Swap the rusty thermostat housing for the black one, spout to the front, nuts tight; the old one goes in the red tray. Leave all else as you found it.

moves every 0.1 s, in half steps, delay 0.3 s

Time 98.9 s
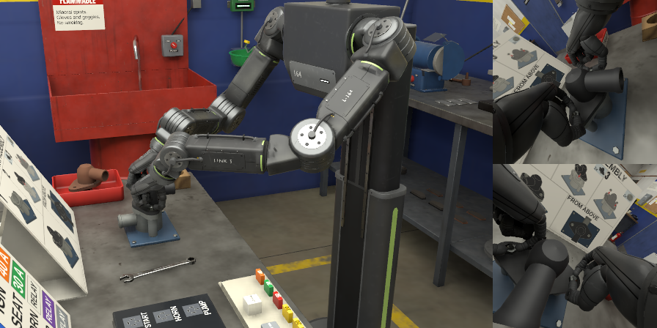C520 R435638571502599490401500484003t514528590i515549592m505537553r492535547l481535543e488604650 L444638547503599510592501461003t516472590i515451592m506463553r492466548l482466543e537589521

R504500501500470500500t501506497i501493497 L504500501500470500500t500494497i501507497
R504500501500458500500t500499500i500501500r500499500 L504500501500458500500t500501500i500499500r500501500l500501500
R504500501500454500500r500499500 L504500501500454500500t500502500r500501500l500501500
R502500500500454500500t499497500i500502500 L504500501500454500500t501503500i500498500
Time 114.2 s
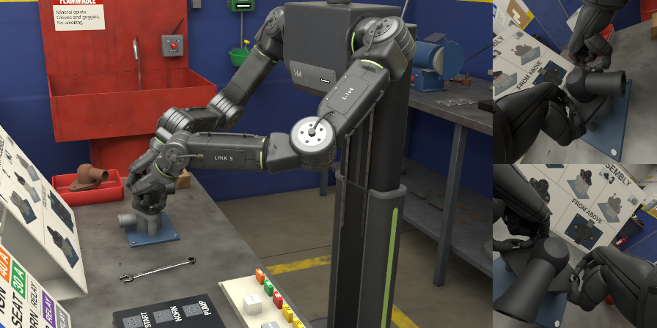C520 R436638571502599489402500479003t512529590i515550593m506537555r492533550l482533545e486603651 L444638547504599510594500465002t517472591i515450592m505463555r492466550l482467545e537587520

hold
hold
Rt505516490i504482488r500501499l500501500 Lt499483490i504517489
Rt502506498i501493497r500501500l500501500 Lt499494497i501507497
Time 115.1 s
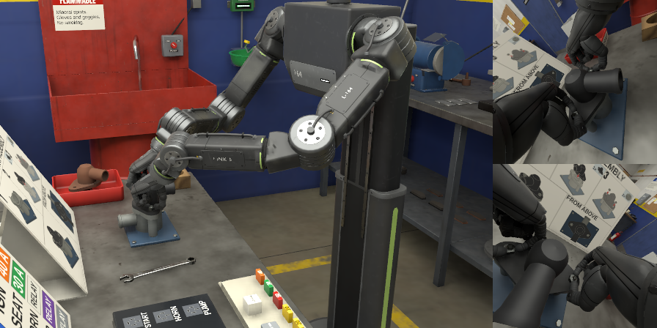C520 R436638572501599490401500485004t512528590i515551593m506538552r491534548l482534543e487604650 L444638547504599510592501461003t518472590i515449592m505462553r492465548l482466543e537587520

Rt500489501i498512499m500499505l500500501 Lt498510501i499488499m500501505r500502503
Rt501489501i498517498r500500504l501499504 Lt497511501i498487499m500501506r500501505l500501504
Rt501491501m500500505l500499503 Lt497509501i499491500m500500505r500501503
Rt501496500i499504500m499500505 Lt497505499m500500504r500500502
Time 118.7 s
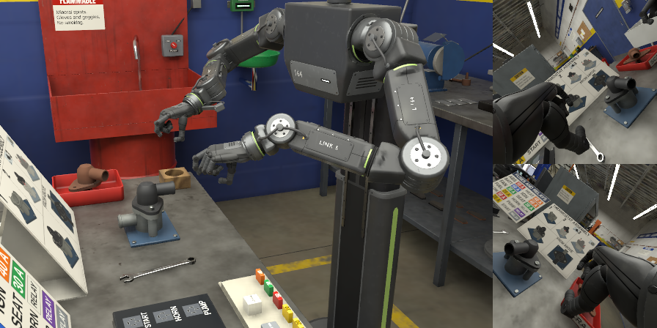C520 R448612604470590469426458448026t513513591i513566591m505537562r492534556l482533550e484570705 L480612531457590505590542508026t513487590i513435592m505464562r492466555l482467550e590593504

hold
hold
hold
hold
hold
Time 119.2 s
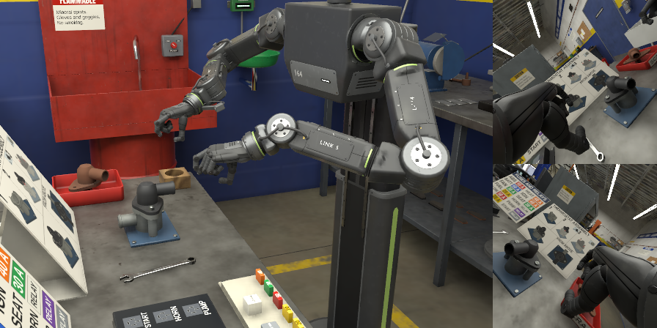C520 R448612604470590469426458448026t513513591i513566591m505537562r492534556l482533550e484570705 L480612531457590505590542508026t513487590i513435592m505464562r492466555l482467550e590593504

hold
hold
hold
hold
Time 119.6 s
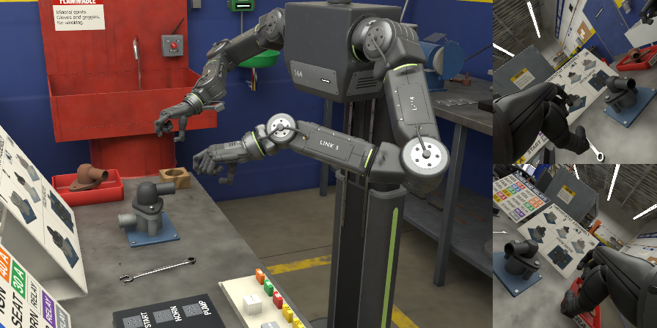C520 R448612604470590469426458448026t513513591i513566591m505537562r492534556l482533550e484570705 L480612531457590505590542508026t513487590i513435592m505464562r492466555l482467550e590593504

hold
hold
hold
hold
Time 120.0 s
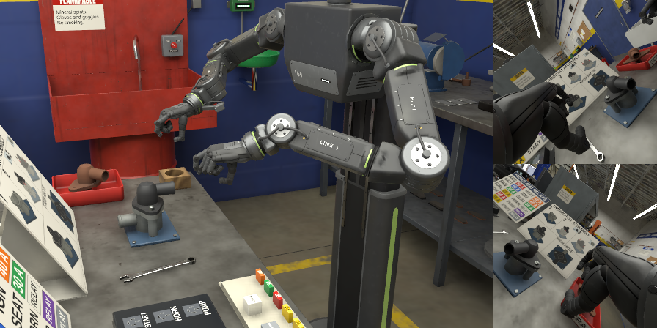C520 R448612604470590469426458448026t513513591i513566591m505537562r492534556l482533550e484570705 L480612531457590505590542508026t513487590i513435592m505464562r492466555l482467550e590593504

done
